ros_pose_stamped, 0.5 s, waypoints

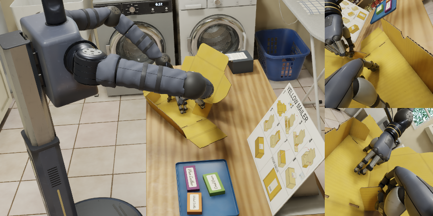R 572 -96 63, 29 12 -95, 18 97 18, 0, tips 14 38 104, 19 53 111, 7 44 64, -10 41 57, -22 41 52. L 525 31 14, 1 -4 -100, -4 100 -4, 96, tips 15 17 120, 23 -106 124, 6 -106 125, -10 -40 66, -21 -39 60. Base. Camera -310 -1394 1084, 39 74 -55, 86 -51 -7
right_pose: {position: {x: 0.5719, y: -0.0956, z: 0.0635}, orientation: {x: 0.102, y: 0.982, z: 0.077, w: 0.139}}
right_gripper: {position: 0.0000}
right_thumb: {thumb_x: 0.0136, thumb_y: 0.0380, thumb_z: 0.1036}
right_index: {index_x: 0.0188, index_y: 0.0526, index_z: 0.1106}
right_middle: {middle_x: 0.0065, middle_y: 0.0438, middle_z: 0.0636}
right_ring: {ring_x: -0.0098, ring_y: 0.0414, ring_z: 0.0566}
right_little: {little_x: -0.0217, little_y: 0.0412, little_z: 0.0517}
left_pose: {position: {x: 0.5251, y: 0.0311, z: 0.0143}, orientation: {x: -0.020, y: 1.000, z: -0.021, w: 0.006}}
left_gripper: {position: 0.0960}
left_thumb: {thumb_x: 0.0146, thumb_y: 0.0170, thumb_z: 0.1200}
left_index: {index_x: 0.0234, index_y: -0.1058, index_z: 0.1242}
left_middle: {middle_x: 0.0064, middle_y: -0.1059, middle_z: 0.1252}
left_ring: {ring_x: -0.0099, ring_y: -0.0402, ring_z: 0.0659}
left_little: {little_x: -0.0214, little_y: -0.0389, little_z: 0.0599}
base: {forward: 0.0000, left: 0.0000, turn_left: 0.000}

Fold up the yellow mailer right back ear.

right_pose: {position: {x: 0.5498, y: -0.0879, z: 0.0441}, orientation: {x: 0.099, y: 0.976, z: 0.126, w: 0.147}}
right_thumb: {thumb_x: 0.0212, thumb_y: 0.0552, thumb_z: 0.0967}
right_index: {index_x: 0.0242, index_y: 0.0312, index_z: 0.0916}
right_middle: {middle_x: 0.0065, middle_y: 0.0446, middle_z: 0.0624}
right_ring: {ring_x: -0.0106, ring_y: 0.0421, ring_z: 0.0561}
right_little: {little_x: -0.0213, little_y: 0.0410, little_z: 0.0519}
left_pose: {position: {x: 0.5248, y: 0.0325, z: 0.0011}, orientation: {x: -0.023, y: 1.000, z: 0.003, w: -0.001}}
left_gripper: {position: 0.0958}
left_thumb: {thumb_x: 0.0148, thumb_y: 0.0170, thumb_z: 0.1201}
left_index: {index_x: 0.0234, index_y: -0.1060, index_z: 0.1245}
left_middle: {middle_x: 0.0033, middle_y: -0.1103, middle_z: 0.1254}
left_ring: {ring_x: -0.0101, ring_y: -0.0401, ring_z: 0.0665}
left_little: {little_x: -0.0211, little_y: -0.0398, little_z: 0.0595}
base: {forward: 0.0000, left: 0.0000, turn_left: 0.001}
